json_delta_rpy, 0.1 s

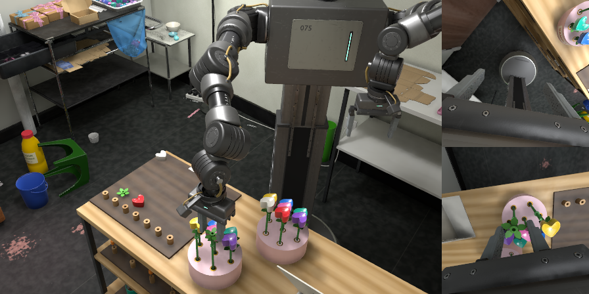R 687 -309 211, 0 0 -100, -50 -87 0, 42. L 364 130 321, 0 0 -100, 0 -100 0, 110. Camera 1430 -232 1043, -80 -6 -60, -7 100 0

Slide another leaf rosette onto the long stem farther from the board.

{"right": {"position": {"x": -0.4, "y": -0.2, "z": -5.7}, "grip": 0.36}}
